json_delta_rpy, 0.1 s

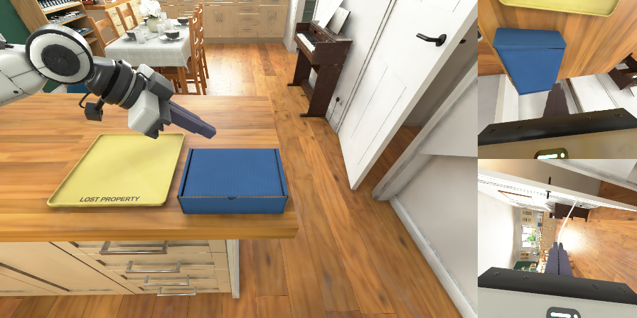R 625 -668 181, 97 -3 -22, -22 1 -97, 0. L 511 68 157, 31 -62 -72, 94 28 17, 0. Base. Head 0 45. Camera 151 0 428, 71 0 -71, 0 -100 0

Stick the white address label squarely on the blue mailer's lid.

{"right": {"position": {"x": -3.9, "y": 12.8, "z": -0.9}, "rotation": {"roll": 0.0, "pitch": 0.0, "yaw": 2.0}}}
